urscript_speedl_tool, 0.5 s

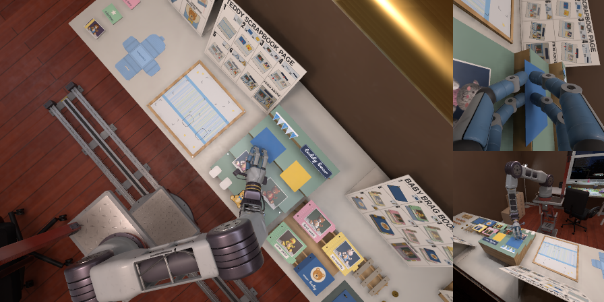R 116 1067 70, 16 41 90, 38 -87 33, 0, tips 18 -8 147, 18 9 147, -18 9 147, -18 -9 147. Base. Camera 1192, -1 100 6, 100 1 0

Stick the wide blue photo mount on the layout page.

speedl(in_tool([0.014, 0.031, -0.020, 0.00, 0.01, -0.01]), a=5)
rq_move(255)
set_thumb([0.000, 0.004, -0.004])
set_index([0.000, -0.007, -0.005])
set_middle([0.000, -0.008, -0.005])
set_ring([0.000, 0.006, -0.004])
set_base([0.000, 0.000, 0.000])
